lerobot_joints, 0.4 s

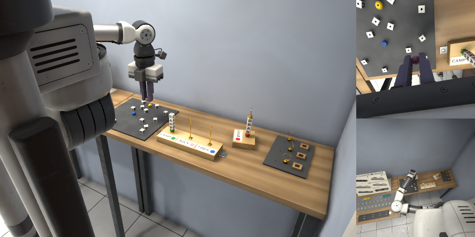R joints -89 101 92 116 81 84 140, 618 223 909, 0 0 -100, 23 -97 0, 14. Torso joints 619. Base. Camera 50 -386 1323, 66 54 -52, 63 -77 -1
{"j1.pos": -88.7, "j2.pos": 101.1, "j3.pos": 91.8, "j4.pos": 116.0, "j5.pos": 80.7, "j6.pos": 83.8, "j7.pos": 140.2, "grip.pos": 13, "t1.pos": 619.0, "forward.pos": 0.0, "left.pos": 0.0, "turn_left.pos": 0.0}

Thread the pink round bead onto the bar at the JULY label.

{"j1.pos": -82.2, "j2.pos": 103.8, "j3.pos": 87.6, "j4.pos": 123.4, "j5.pos": 76.8, "j6.pos": 84.3, "j7.pos": 128.1, "grip.pos": 0, "t1.pos": 619.0, "forward.pos": 0.0, "left.pos": 0.0, "turn_left.pos": 0.0}
